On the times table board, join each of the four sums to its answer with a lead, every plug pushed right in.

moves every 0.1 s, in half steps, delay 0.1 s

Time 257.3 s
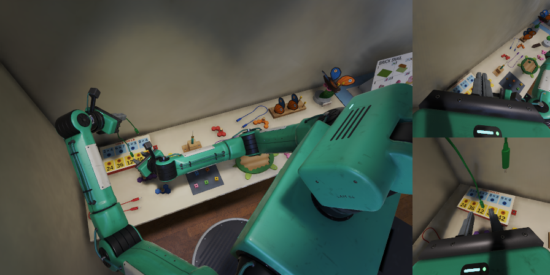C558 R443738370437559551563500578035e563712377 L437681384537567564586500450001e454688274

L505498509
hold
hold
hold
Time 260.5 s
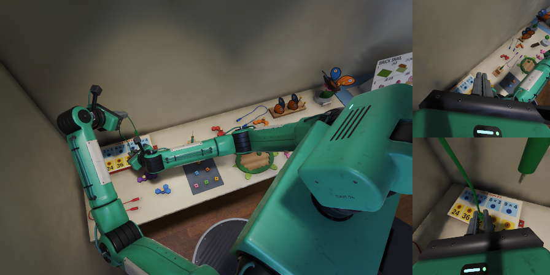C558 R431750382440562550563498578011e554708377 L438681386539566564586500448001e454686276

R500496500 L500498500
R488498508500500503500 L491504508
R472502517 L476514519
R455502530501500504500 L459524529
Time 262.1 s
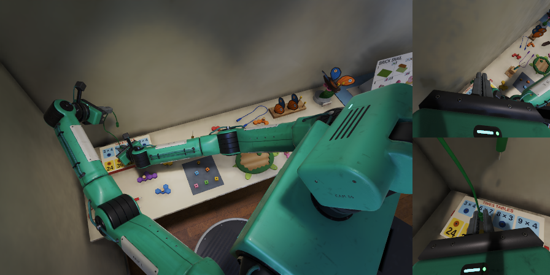C558 R415759392438559551563500578010e539700371 L419692399539567563585500448001e453671291

hold
hold
L503498497
hold
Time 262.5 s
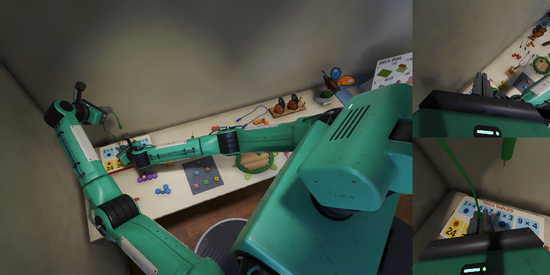C558 R415759392438559551563500577010e539700371 L419692399539567563585500448001e453671291

hold
L503496497
hold
hold
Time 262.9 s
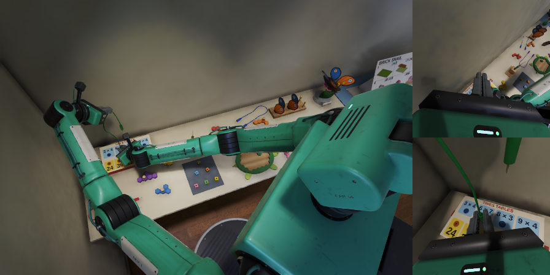C558 R415759392438559551563500578010e539700371 L419692399539567563585500448001e453671290

hold
hold
hold
hold
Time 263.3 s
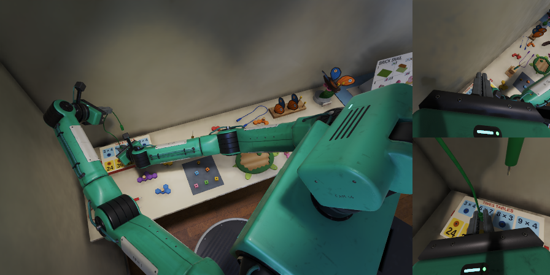C558 R415759392438559551563500578010e539700371 L419692399539567563585500448001e453671290

hold
hold
hold
R500498500
R488500508 L503504497
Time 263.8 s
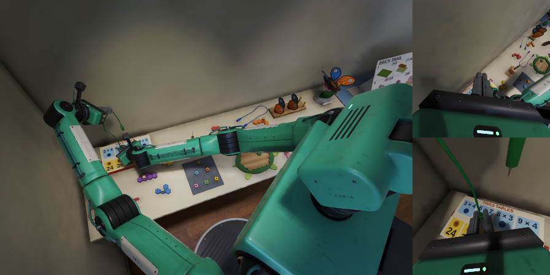C558 R415759392438559551563500577010e539700371 L419692399539567563585500448001e453671290

R479502516 L503510497
R484506512 L501514499
R496508504 L503512500
R503508500 L504512499
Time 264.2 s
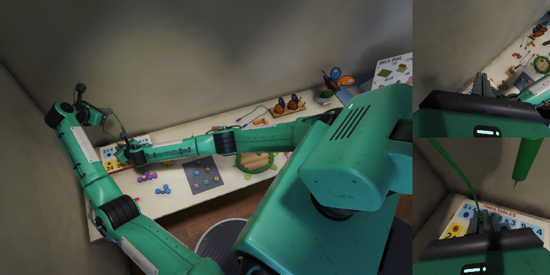C558 R412760395438559551563500577010e535697369 L418694399539567563585500448001e453671290

R504506499 L506512497
R503506497 L503512497
R501508499 L501512499
R503510500 L501512499
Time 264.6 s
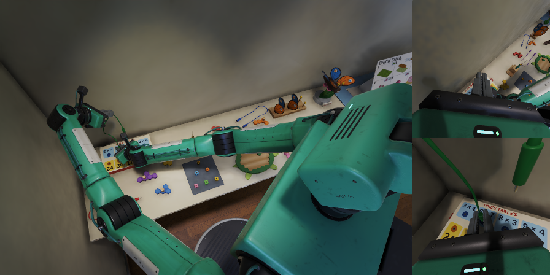C558 R412762395438559551563500578010e534696368 L419697399539567563585500448001e454672290

R503512500 L503512497
R503512500 L501508499
R503506500
hold
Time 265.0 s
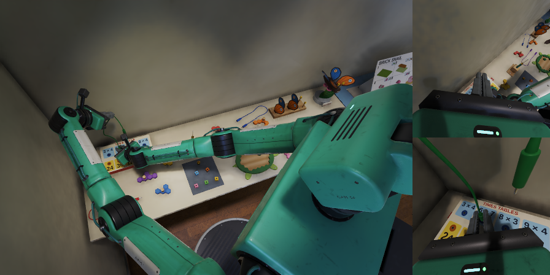C558 R412764395438559551563500577010e533696366 L419700399539567563585500448001e454673291

hold
hold
R503508500
R504516502
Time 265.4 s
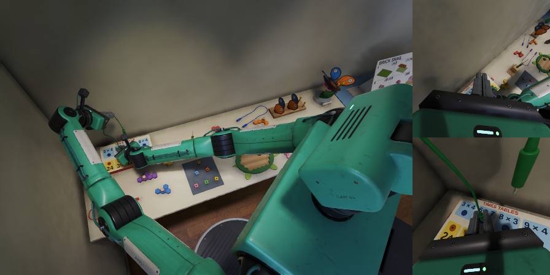C558 R412764395438559551563500578010e533696366 L419700399539567563585500448001e454673291

R507524502
R510530505
R510530505
hold
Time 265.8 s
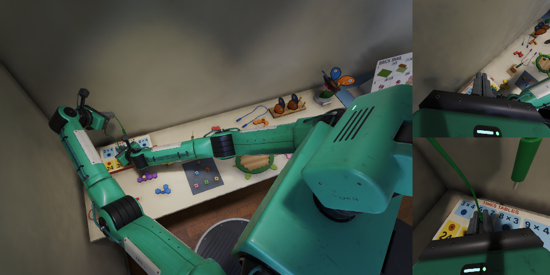C558 R412766395436558551563500578010e532695365 L419699399539567563585500448001e454673291

L501500501
hold
hold
R507514502
R504506502497500497514
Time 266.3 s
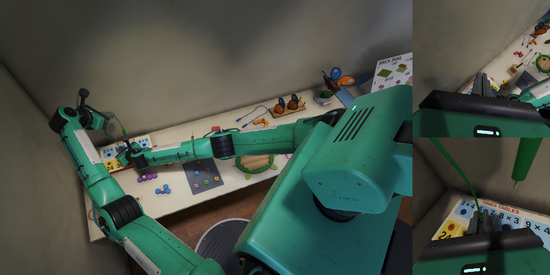C558 R412766395436558551563500578010e531695365 L419700399539567563585500448001e454673291

R504504502
hold
hold
R507492496
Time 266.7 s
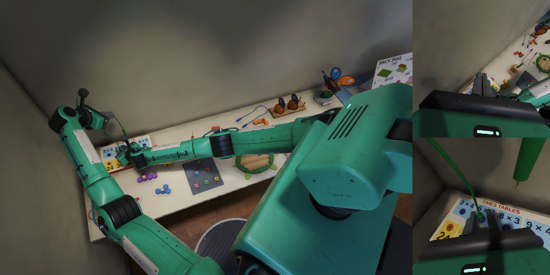C558 R412767395437559551563500578024e532696365 L418700400539567563585500448001e454673291

R510490493
R513484491
R522476486
R529468482 L506498497
